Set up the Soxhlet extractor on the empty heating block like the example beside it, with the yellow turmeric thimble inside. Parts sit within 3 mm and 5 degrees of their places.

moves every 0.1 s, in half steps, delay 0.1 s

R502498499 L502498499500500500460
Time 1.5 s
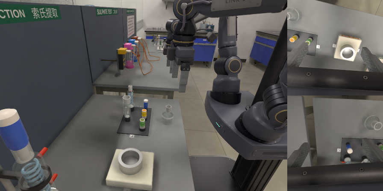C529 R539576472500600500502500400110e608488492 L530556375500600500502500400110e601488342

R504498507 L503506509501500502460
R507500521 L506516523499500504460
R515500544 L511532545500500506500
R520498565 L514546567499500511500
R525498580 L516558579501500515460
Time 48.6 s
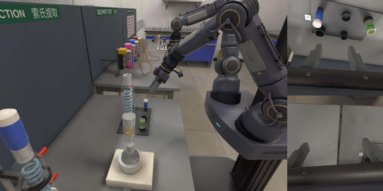C529 R548576505500600500502500400110e620488493 L511599444450586498502500400052e572502386

L497570560
L494558544
L491538524
L496518508
L500506500
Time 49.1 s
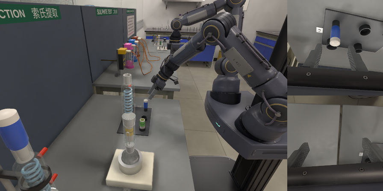C529 R548576505500600500502500400110e620488493 L509614456450586499502500400052e567514402

hold
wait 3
L501496497
hold
hold
L501498497
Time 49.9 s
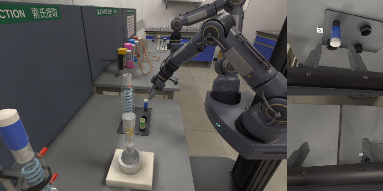C529 R548576505500600500502500400110e620488493 L509614456450586499502500400052e567514402

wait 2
L495512497
L486526496
L478540497e475532506
L476542498e473536507
L480538496e480530509
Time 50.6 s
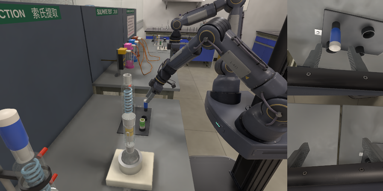C529 R548576505500600500502500400110e620488493 L505620456450586499502500400052e564518403

L485526499e488522508
L493512498e493512504
Le498504501
hold
L502498499
hold
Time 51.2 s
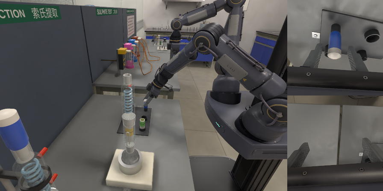C529 R548576505500600500502500400110e620488493 L502625456450586499502500400052e561523404

hold
L502498499500500500468
hold
hold
hold
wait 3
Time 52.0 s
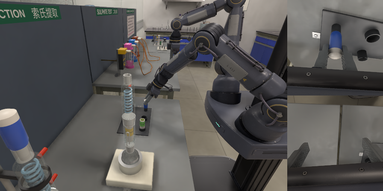C529 R548576505500600500502500400110e620488493 L502625456450586499502500400024e561523405

L501498497500500500495
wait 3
L502482499
L501462497
L500438487
L499424471
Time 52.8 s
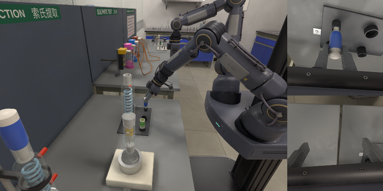C529 R548576505500600500502500400110e620488493 L502620455450586499502500400024e562521403

L496412451
L493410435
L491410423
L492412420
L491414418
